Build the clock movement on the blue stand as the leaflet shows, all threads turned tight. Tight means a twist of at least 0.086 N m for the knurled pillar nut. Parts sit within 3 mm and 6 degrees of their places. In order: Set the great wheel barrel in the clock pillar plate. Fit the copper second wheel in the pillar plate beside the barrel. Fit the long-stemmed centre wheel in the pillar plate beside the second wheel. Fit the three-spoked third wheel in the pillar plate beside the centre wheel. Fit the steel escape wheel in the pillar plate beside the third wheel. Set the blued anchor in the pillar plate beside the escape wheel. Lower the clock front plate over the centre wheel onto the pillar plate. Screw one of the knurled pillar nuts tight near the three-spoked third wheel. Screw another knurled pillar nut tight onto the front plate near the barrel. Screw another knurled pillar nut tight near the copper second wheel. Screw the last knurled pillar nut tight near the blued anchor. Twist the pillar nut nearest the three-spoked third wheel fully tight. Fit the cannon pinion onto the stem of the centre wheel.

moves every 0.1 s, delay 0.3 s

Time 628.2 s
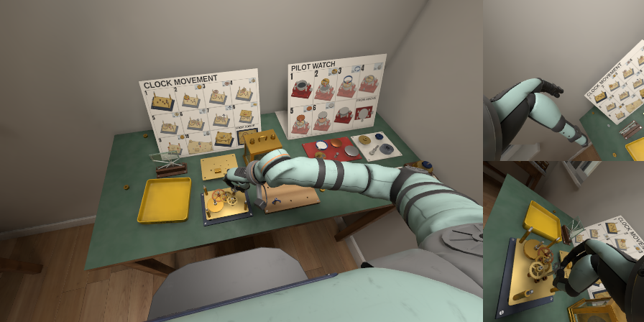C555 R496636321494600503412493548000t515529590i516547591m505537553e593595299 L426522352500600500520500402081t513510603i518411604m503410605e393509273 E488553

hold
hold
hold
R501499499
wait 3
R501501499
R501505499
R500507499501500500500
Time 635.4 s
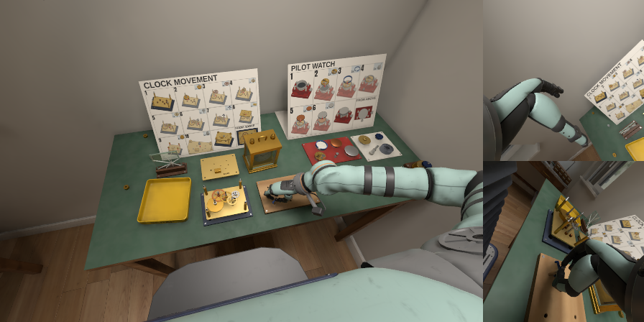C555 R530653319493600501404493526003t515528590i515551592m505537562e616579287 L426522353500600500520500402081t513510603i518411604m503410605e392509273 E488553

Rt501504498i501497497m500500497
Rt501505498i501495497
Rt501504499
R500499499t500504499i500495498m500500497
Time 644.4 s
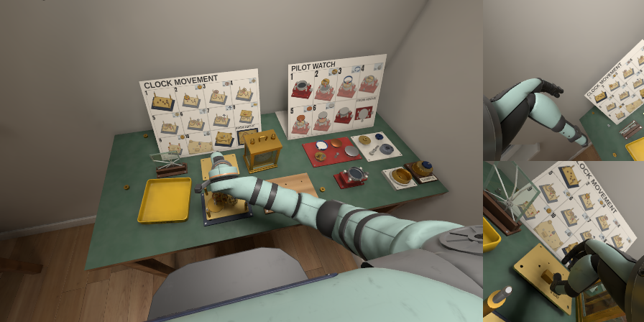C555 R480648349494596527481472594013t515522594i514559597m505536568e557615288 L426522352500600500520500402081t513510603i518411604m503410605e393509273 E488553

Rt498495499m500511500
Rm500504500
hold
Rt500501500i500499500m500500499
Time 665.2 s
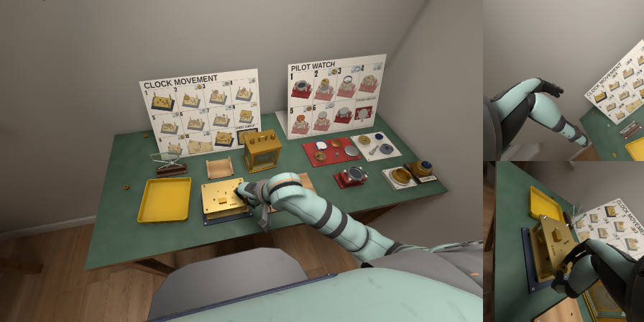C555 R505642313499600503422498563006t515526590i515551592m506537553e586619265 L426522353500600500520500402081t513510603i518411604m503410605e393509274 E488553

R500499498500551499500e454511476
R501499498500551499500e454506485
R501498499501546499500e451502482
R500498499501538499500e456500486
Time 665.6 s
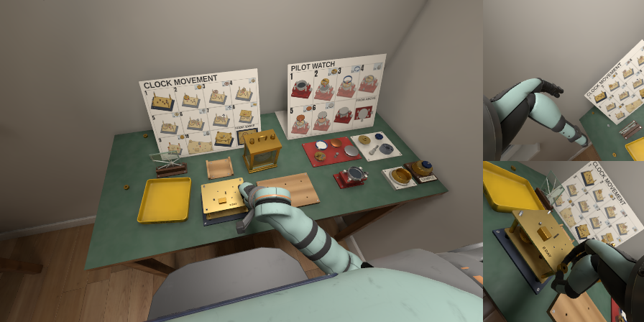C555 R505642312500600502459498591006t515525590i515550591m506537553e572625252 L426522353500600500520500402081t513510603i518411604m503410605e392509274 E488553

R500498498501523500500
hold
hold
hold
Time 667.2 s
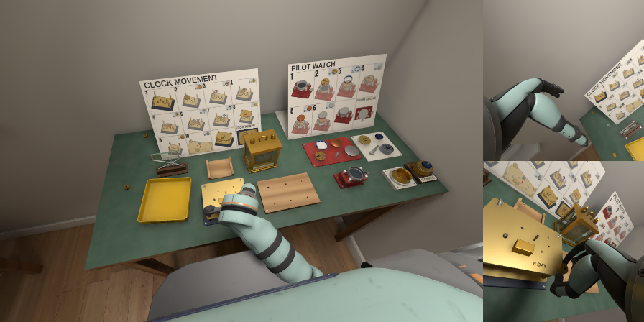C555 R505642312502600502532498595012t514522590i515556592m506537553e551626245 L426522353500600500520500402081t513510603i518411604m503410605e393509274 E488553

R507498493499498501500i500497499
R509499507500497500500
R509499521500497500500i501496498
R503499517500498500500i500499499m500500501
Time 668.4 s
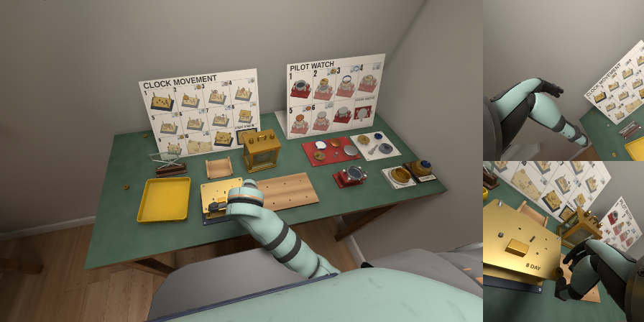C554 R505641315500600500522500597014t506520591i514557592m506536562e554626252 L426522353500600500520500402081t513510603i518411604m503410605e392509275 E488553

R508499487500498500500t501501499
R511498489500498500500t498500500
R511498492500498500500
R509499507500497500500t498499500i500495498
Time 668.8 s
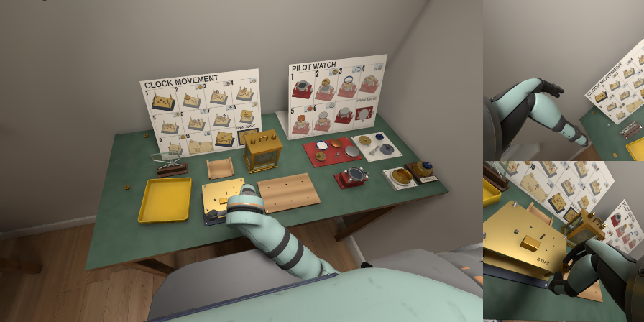C555 R505642310500600500519500598011t518523590i514558592m506536562e558626248 L426523353500600500520500402081t513510603i518411604m503410605e394509273 E488553

R507499522500497500500
R500499518500498500500i500499499
R494499506500498500500
R491499499501498501500
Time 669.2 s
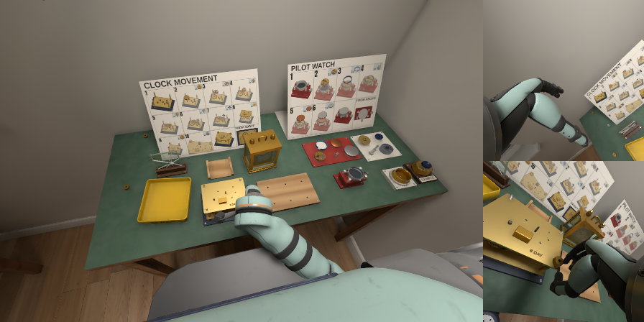C554 R508642312500600500515500599011t515522590i514557591m506536562e561626249 L426522353500600500520500402081t513510603i518411604m503410605e392509274 E488553

R489499498501498501500
R487499501500498500500t506500501i500500501e495500509
R486499502500498500500
R490499495500498500500t512501500
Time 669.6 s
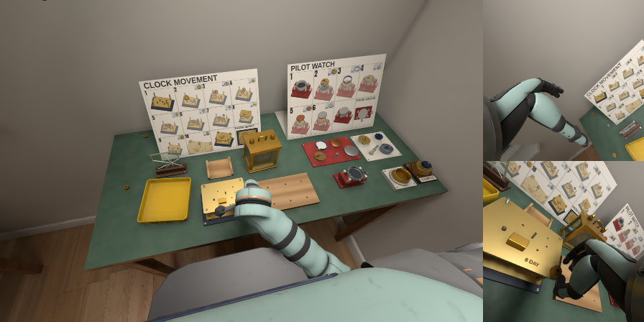C555 R507642315500600500512500599011t509522590i514556591m506536562e561626252 L426522353500600500520500402081t513510603i518411604m503410605e392509274 E488553

R495500486500498500500t515502500
R502500486500498500500t512503498
R508499488500498500500t502501499
R511499490500498500500t497500500
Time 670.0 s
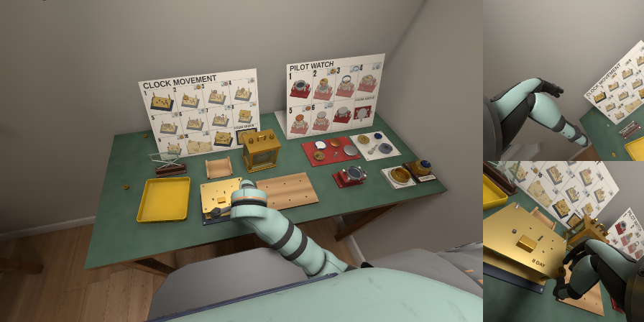C554 R503642313500600500508500600013t512521591i514557592m506536562e560626255 L426522353500600500520500402081t513510603i518411604m503410605e392509274 E488553

R511499494500498500500t495499500i500498499
R509499508500497500500i500496498
R505498521i500496498e505498521
R498499517500498500500i500499499e500499518
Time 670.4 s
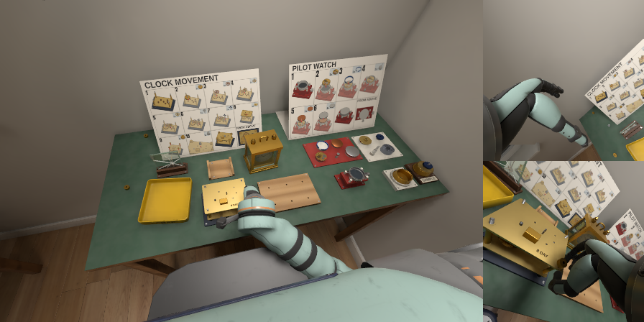C555 R507642309500600500505500600013t517523590i514560593m506536562e566626250 L426523352500600500520500402081t513510603i518411604m503410605e393509273 E488553

R493500505500498500500i500500501e497500508
R491499498500497500500m500500501
R489498497
R487498499500498501500t506500501
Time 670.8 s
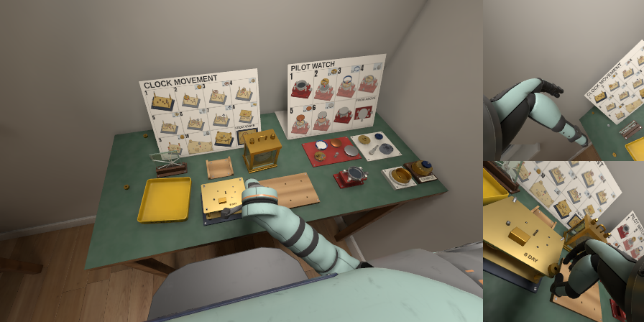C555 R508642315500600500501500600012t513522590i514556591m506536562e567625256 L426522353500600500520500402081t513510603i518411604m503410605e393509274 E488553

R486499500500498500500
R491499493500498500500t512501500
R497500486500498500500t514502499
R504500487500498500500t510503498
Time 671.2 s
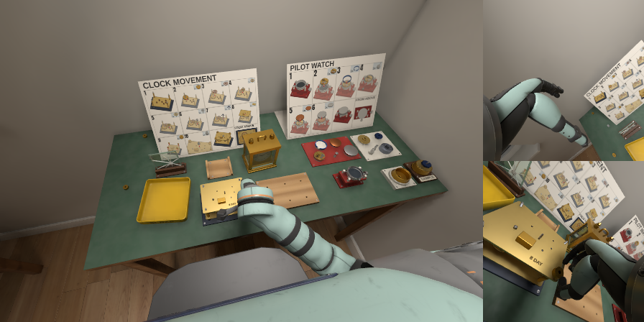C555 R505642315500600500498500600012t506521590i514557592m506536563e565625257 L426522353500600500520500402081t513510603i518411604m503410605e392509274 E488553

R509499490500498500500t500501499
R512499491500498500500t497500500
R512499495500498500500t495500501i500498499
R508499509500497500500
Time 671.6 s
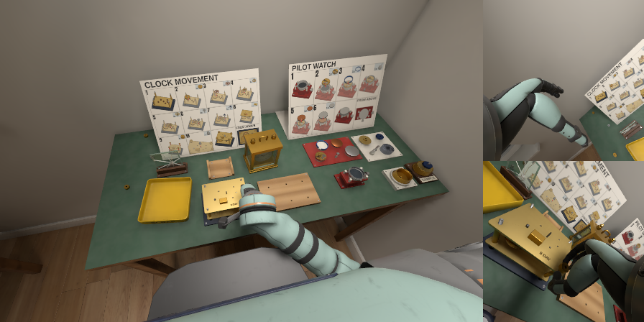C555 R506642310500600500494500600012t519522590i514558592m506536563e569625254 L426523353500600500520500402081t513510603i518411604m503410605e394509273 E488553

R501498522500497500500t499500500i501496498
R496499517500498500500i500499500
R493499504500498500500
R491499497500498500500
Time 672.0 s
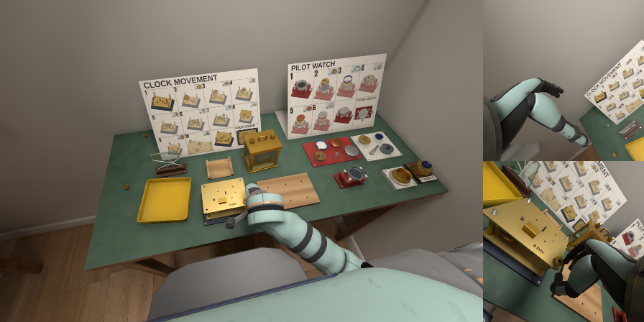C555 R508642313500600500490500599012t514522591i514557592m506536563e572625255 L426522352500600500520500402081t513510603i518411604m503410605e392509274 E488553

R490499495500498501500
R487498497500498501500t506500500
R486498498500498500500
R491499493500498500500t509501500
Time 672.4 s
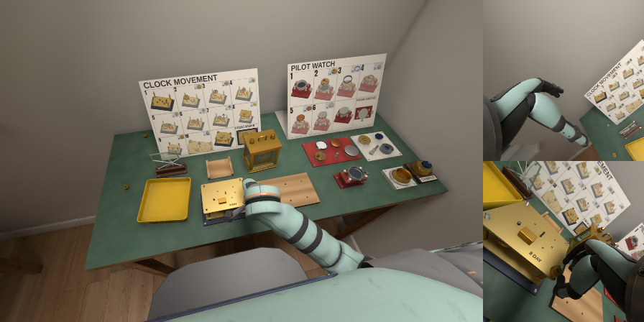C555 R506642315501600500487500599012t510522590i514557592m506536563e570624258 L426522353500600500520500402081t513510603i518411604m503410605e393509273 E488553

R499500487500498500500t511503499
R507500488500498500500t508503498
R512499491500498500500t501501499
R513499493500497500500t498500500
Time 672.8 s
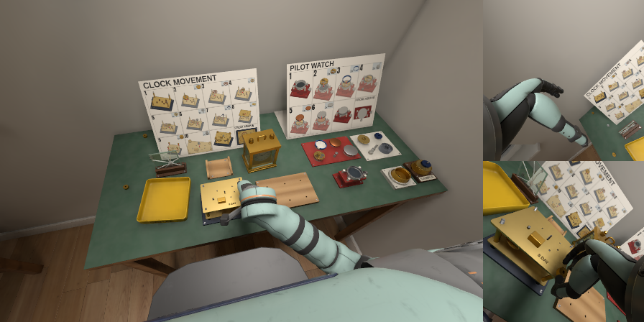C554 R503642313500600500483500599013t513521591i514557592m506536563e568625260 L426522353500600500520500402081t513510603i518411604m503410605e392509274 E488553

R512499496
R506499510500498500500e506496513
R498498522500498500500i501496498e500496523
R493499516500498500500t499500500i500499499
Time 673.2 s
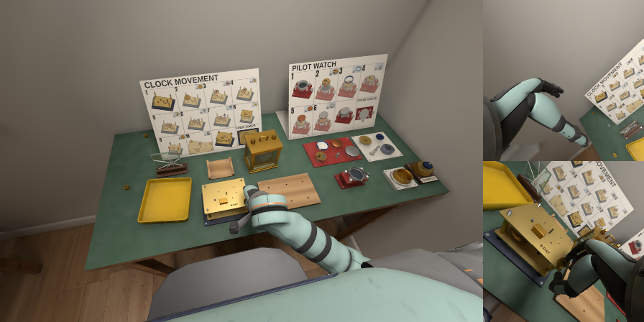C555 R508642309500600500480500598013t517523590i514560593m506536563e576624255 L426522353500600500520500402081t513510603i518411604m503410605e393509273 E488553

R492499503500497500500
R492499496501497500500
R491499494501498500500t503501500
R492499494t506500500
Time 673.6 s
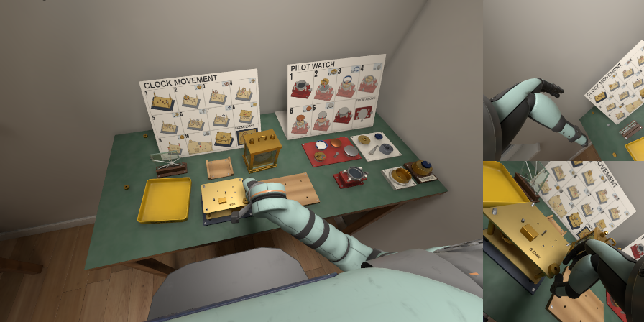C555 R507642316500600499476501597012t512521591i514556591m506536563e576623262 L426522353500600500520500402081t513510603i518411604m503410605e393509274 E488553

R494499496t508500500
Rt509501500
Rt510502499
hold
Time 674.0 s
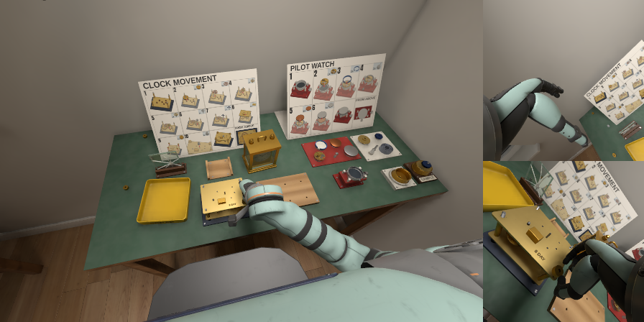C555 R504642314500600500473500596012t508521591i514556591m506536563e574623262 L426522353500600500520500402081t513510603i518411604m503410605e392509274 E488553

hold
Rt502504498
Rt500505498
Rt499505498
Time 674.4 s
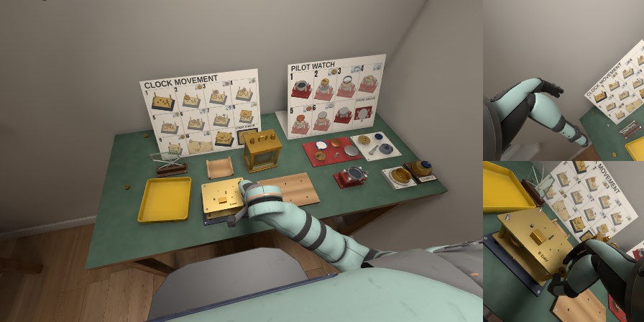C554 R504642314500600500473500596014t518519591i514556591m506536563e575623263 L426522353500600500520500402081t513510603i518411604m503410605e393509274 E488553

R500499500500500500500
R496499501500499500500t498506498
R494499500500498500500t497506498
R501498493500498500500t496505498
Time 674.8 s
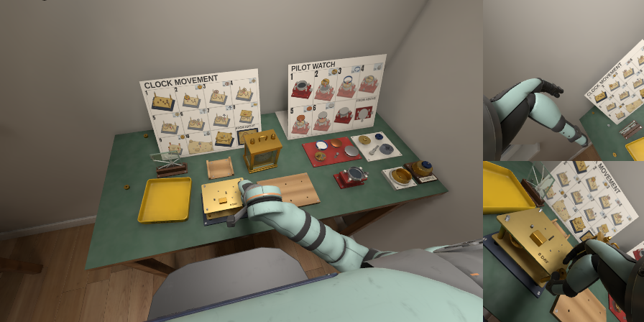C554 R504642314500600500473500596014t520520591i514556591m506536563e574623262 L426522353500600500520500402081t513510603i518411604m503410605e393509274 E488553

R510498487500498500500t495504498
R514498487500497501500t495502499
R513498491500497501500t496500500
R512499495500498500500t499497502
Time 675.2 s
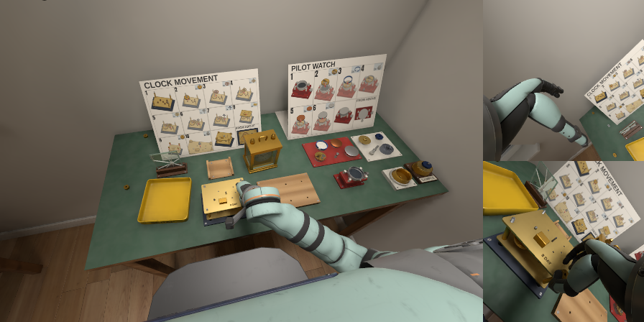C555 R504642312500600500471500596009t518525589i514556591m506536563e574623262 L426523353500600500520500402081t513510603i518411604m503410605e393509273 E488553

R509500500500498500500t501496502
R501499514500497500500i501495499e503496517
R494499522e496497524
R492499512500498500500i500499500
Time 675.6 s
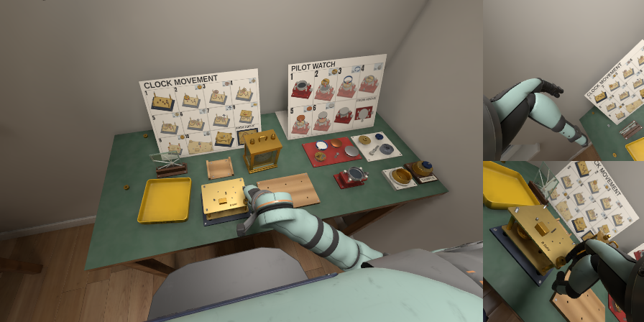C555 R508642310500600500468500595010t513525589i514560592m506536563e581622259 L426522353500600500520500402081t513510603i518411604m503410605e393509273 E488553

R492499499500497500500i500501500
R492498494500497500500
R490498493500498500500
R487499495500498500500t506500500
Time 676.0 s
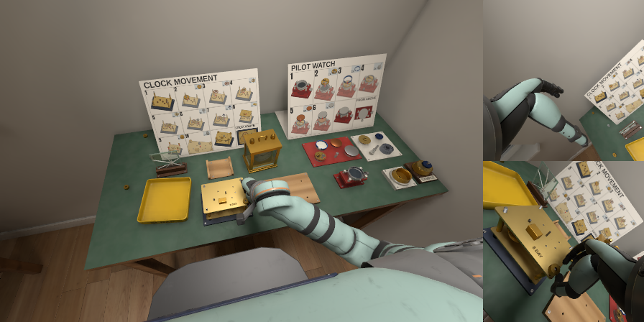C555 R507642316500600500464500593012t513522591i515556591m506536563e580621266 L426522353500600500520500402081t513510603i518411604m503410605e393509273 E488553

R487499495500498500500
R495499490500498500500
R504500489500498500500t509503497
R511500491500498500500t504502498
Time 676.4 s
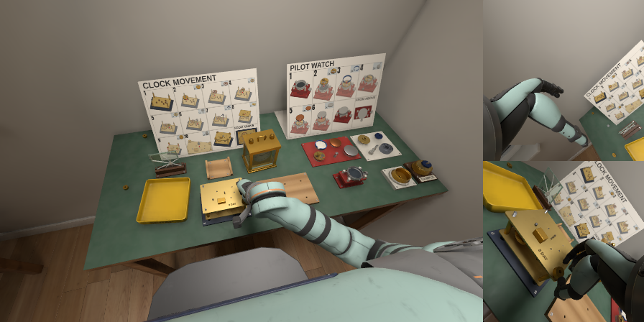C555 R503642314500600500460500592014t507520592i515557591m506536563e577621267 L426522353500600500520500402081t513510603i518411604m503410605e391509274 E488553

R514499494500498500500t500501500
R514498496500498500500t497500500
R510499501500498500500t497500501
R500499513500498501500i500496499e502494516
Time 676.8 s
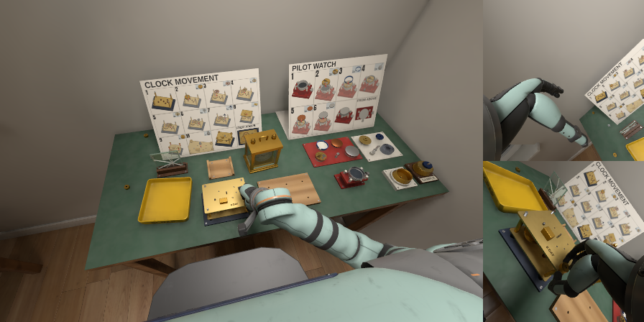C555 R506642310500600500457500590012t517522590i514557591m506536563e583620264 L426522353500600500520500402081t513510603i518411604m503410605e394509273 E488553

R492499520500498500500i500496499
R490498512500497500500i500499500
R492499499500497500500
R493499493500498500500
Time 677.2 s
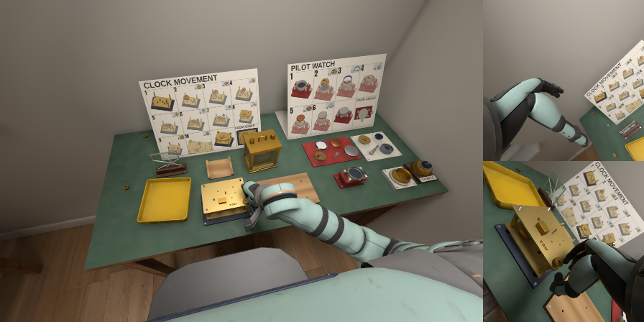C555 R508642313500600500455500589012t515522590i514557591m506536563e585619267 L426522352500600500520500402081t513510603i518411604m503410605e392509273 E488553

R491499492500498500500
R487498493500498501500t505501500
R488499493500498501500t508501499
R496500490500498500500
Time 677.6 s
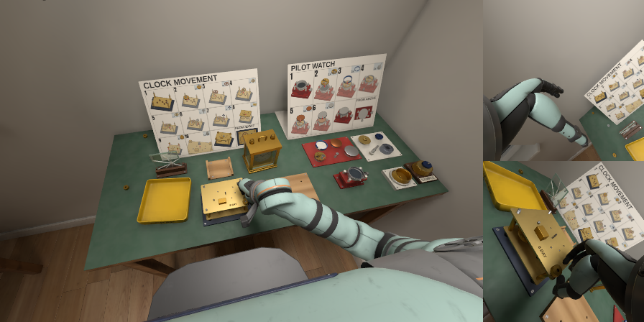C555 R505642315501600500451500587012t509522591i514556591m506536563e583618269 L426522353500600500520500402081t513510603i518411604m503410605e392509273 E488553

R506499490500498499500t508504497
R512499493500498500500t503502499
R515499495500498500500t499500500
R515498497500497500500t497499501
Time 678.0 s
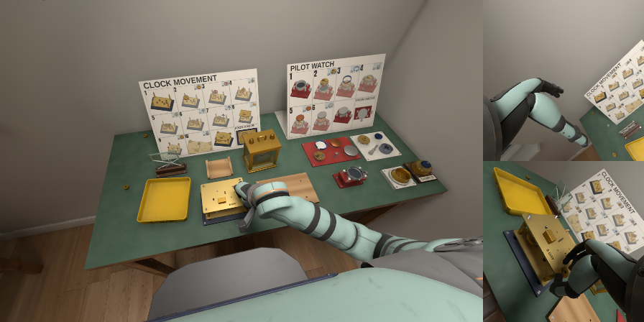C554 R503642312500600500448500585012t515522590i514556591m506536563e582619270 L426522353500600500520500402081t513510603i518411604m503410605e392509274 E488553

R510499502
R498499513500498500500
R488499519500497500500i500497499
R488499510i500499500
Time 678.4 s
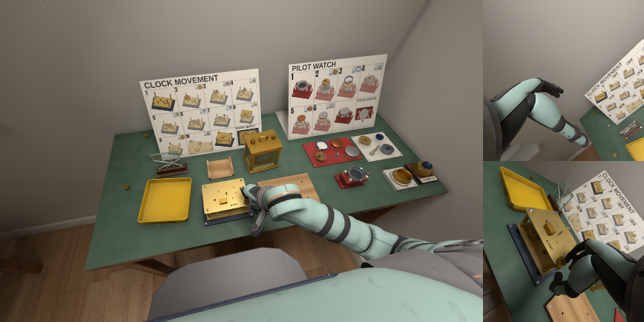C555 R509642310500600500445500583013t516522590i514560592m506536563e590616267 L426522353500600500520500402081t513510603i518411604m503410605e393509273 E488553

R492499498500498500500
R493498492500497500500t501501500i500501500
R492498491e497501502
R489499491500498501500t506501500
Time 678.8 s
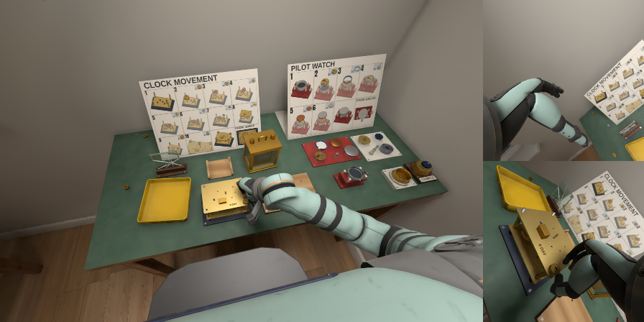C555 R505642316500600500442501581012t513521591i514556591m506536563e587616273 L426522353500600500520500402081t513510603i518411604m503410605e393509273 E488553

R489499492500497501500
R497499490t509503498
R507499491500498500500t507504497
R513499494500498499500t503502498
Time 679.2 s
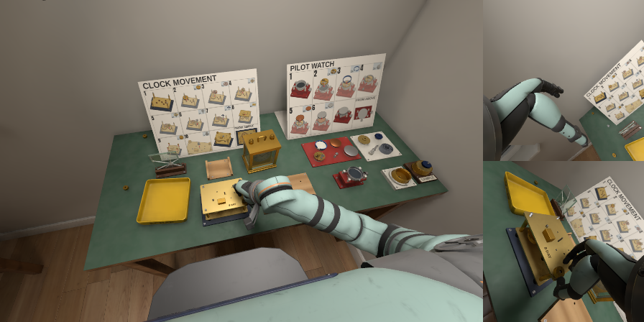C555 R503642314500600500439500579014t508520591i514557591m506536563e585616274 L426522353500600500520500402081t513510603i518411604m503410605e391509273 E488553

R515499497500498500500t499500500
R514499499500498500500t497499501
R509499503500497500500i500497500
R496499513
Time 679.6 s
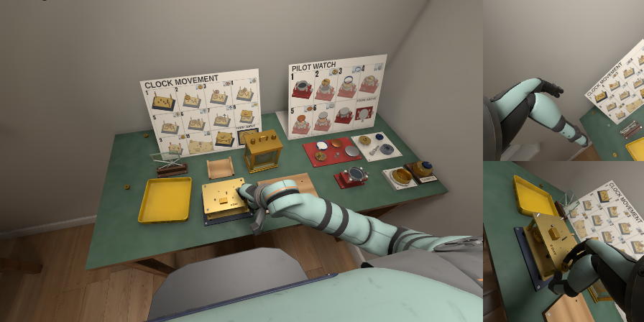C555 R507642311500600500436500577012t518523589i514558592m506536563e591615272 L426523353500600500520500402081t513510603i518411604m503410605e394509273 E488553

R486499518500498500500i500496499
R488499508500497500500i500499500
R493498496
R494498491501498500500i500501500
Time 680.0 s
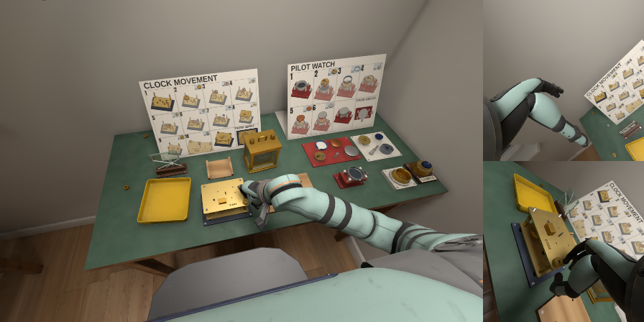C555 R506642315500600500434500575012t515522590i514557592m506536563e592613274 L426522353500600500520500402081t513510603i518411604m503410605e392509273 E488553

R493499490501498500500t503501500
R489499490500498501500t505501500
R489499490499498501500t507501500
R498500490500498500500t509503499
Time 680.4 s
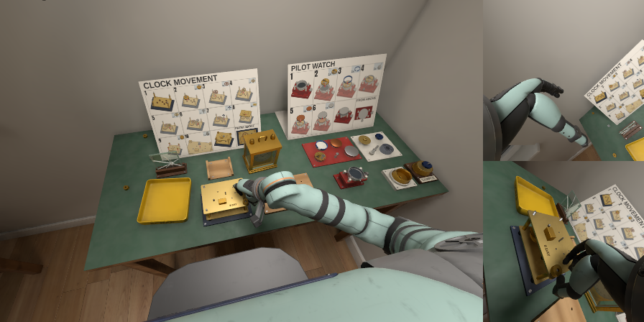C555 R504642314501600500431500572012t509522591i514557592m506536563e589613276 L426522353500600500520500402081t513510603i518411604m503410605e392509273 E488553

R509499493500498499500t507504498
R515499496500497500500t502502499
R515499499t499500500
R514499501500498500500t497499500
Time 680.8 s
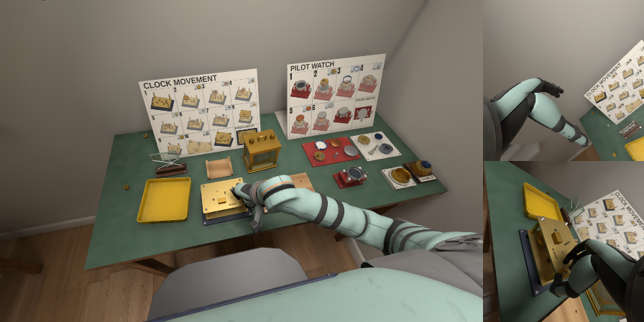C554 R503642312500600500428500570012t515522591i514557591m506536563e589614277 L426522353500600500520500402081t513510603i518411604m503410605e392509274 E488553

R508499504500498500500
R494499512500498500500i500496499
R484499516500497500500i500496499
R486499507500497500500i500499500
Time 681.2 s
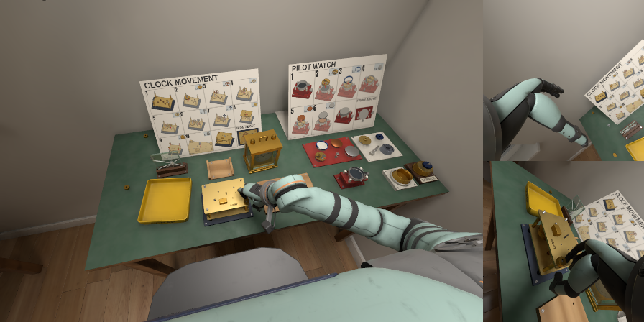C555 R509642312500600500426500567013t515522590i514560592m506536563e596610275 L426522353500600500520500402081t513510603i518411604m503410605e393509273 E488553

R493499495500498500500
R496498490500498500500
R496498489500498500500
Rt506500500
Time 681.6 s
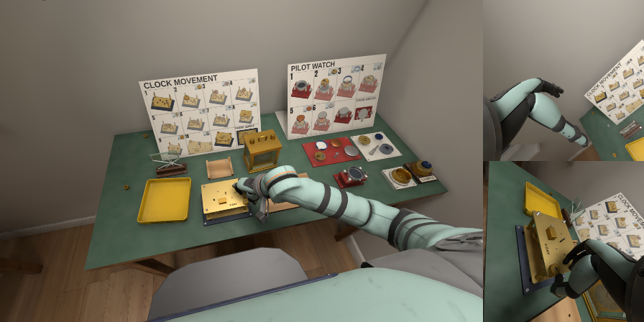C555 R504643316500600500423500564012t513521590i514556591m506536563e592610280 L426522353500600500520500402081t513510603i518411604m503410605e393509273 E488553

R496499495t507501500
Rt507502499
hold
hold
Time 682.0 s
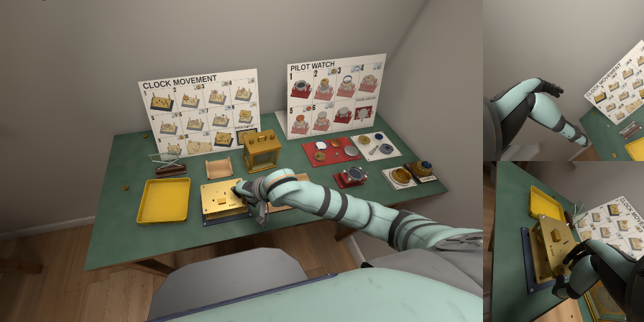C555 R503642313500600500422500562013t512521591i514556591m506536563e591610280 L426522352500600500520500402081t513510603i518411604m503410605e392509273 E488553

Rt502504498
Rt500504498
Rt499505498
Rt498505498
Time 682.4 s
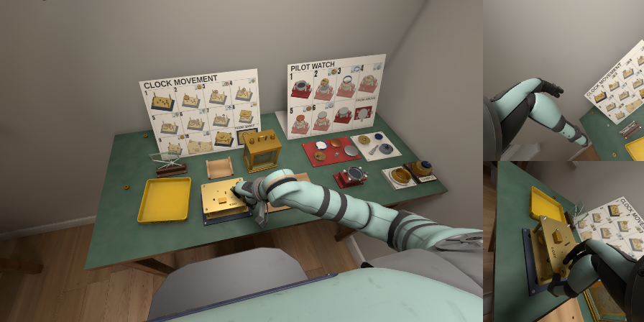C554 R503643313500600500422500562014t518520591i514556591m506536563e591610280 L426522353500600500520500402081t513510603i518411604m503410605e392509274 E488553

R497498500t497506498
R493498498t496506498
R493499496t496507497
R504499495t496507497
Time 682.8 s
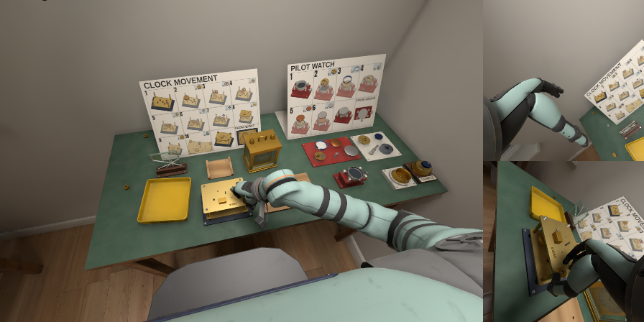C554 R503643313500600500422500562014t518520591i514556591m506536563e591611280 L426522353500600500520500402081t513510603i518411604m503410605e392509274 E488553

R514498495t497507497
R517498498
R515499500t499501500
R513499501t501497502
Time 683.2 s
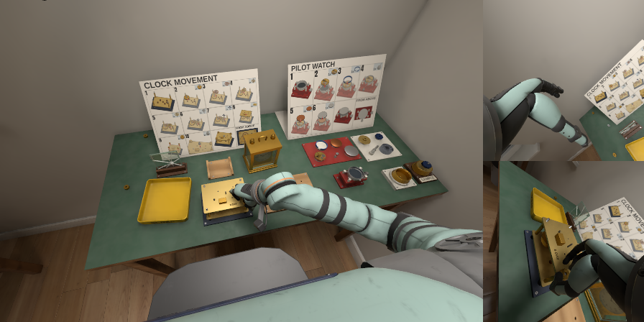C555 R504643311500600500422500562010t515524590i514556591m506536563e591611279 L426522353500600500520500402081t513510603i518411604m503410605e393509274 E488553

R507499504t501496502
R494499511t501496501i501496499
R484499515
R487499506
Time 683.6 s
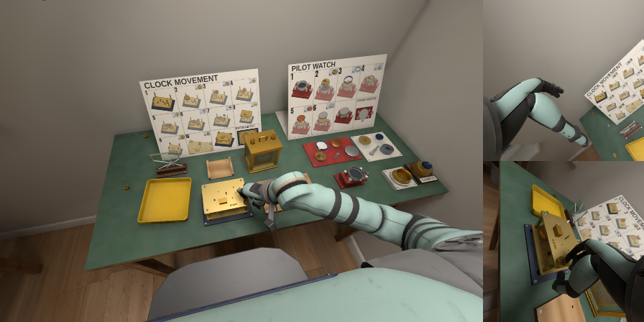C555 R509642312500600500422500562010t513525590i514560592m506536563e597608277 L426522353500600500520500402081t513510603i518411604m503410605e393509273 E488553

R493498495
R496498490i500501500
R494498489
R491498489t506500501
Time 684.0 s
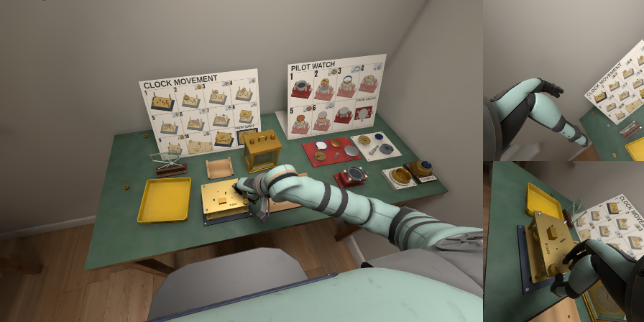C555 R504643316500600500422501562011t514522590i515556591m506536563e593609281 L426522353500600500520500402081t513510603i518411604m503410605e393509273 E488553

R491498488
R500498487
R508499487t512500500
R512499493t512501499
